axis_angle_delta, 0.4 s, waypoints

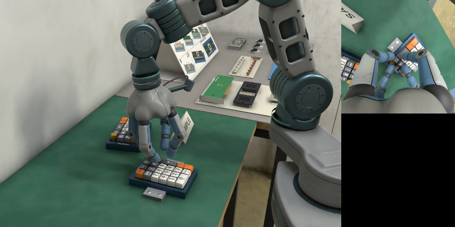R 433 -85 61, -16 6 -99, 35 94 0, 33, tips 0 -26 157, 26 0 157, 0 26 157, -26 0 157. Base. Camera 405 638 530, 0 -89 -46, -100 -1 1

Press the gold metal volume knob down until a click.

position: 0.3 -0.2 -1.4; rotation: 0.99 0.00 0.12 0.1; gripper: 3.4; thumb: 0.0 0.0 0.0; index: 0.1 0.0 0.0; middle: 0.0 0.0 0.0; ring: 0.1 0.0 -0.1
base: 0.0 0.0 0.0
